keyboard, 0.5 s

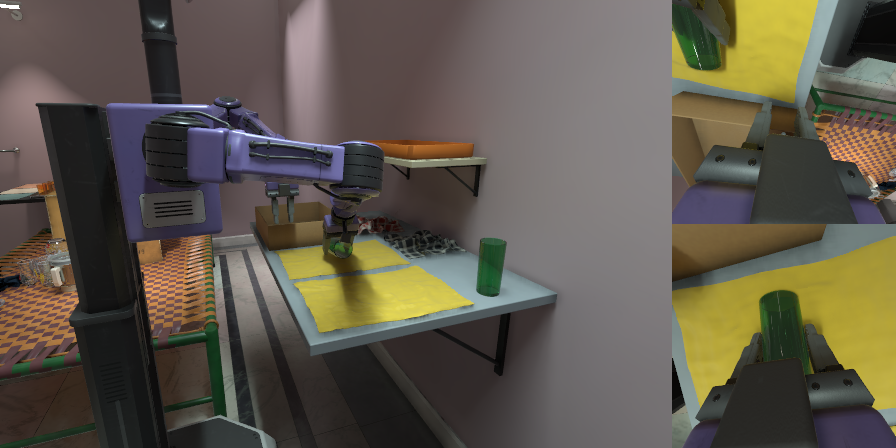R -1 360 1052, -14 87 47, 96 0 29, 60. L -165 273 1080, 1 100 0, -95 0 -32, 35. Base. Camera 1191, 0 26 97, 100 1 0

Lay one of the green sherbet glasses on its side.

R> f3 x6
